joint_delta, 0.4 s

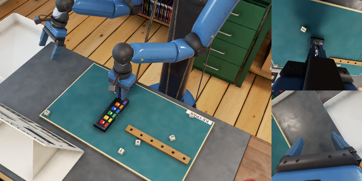R joints 30 -7 120 3 -85 170, 434 -406 96, 43 -18 -89, -34 -94 3, 94. L joints -33 14 94 0 -108 -147, 448 -22 66, 0 0 -100, 1 100 0, 14. Torso joints 725. Base. Camera 1120 386 1015, -58 -30 -76, -52 85 6

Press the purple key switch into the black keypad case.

R500500500500500500500 L501499488500514500486 B500500500
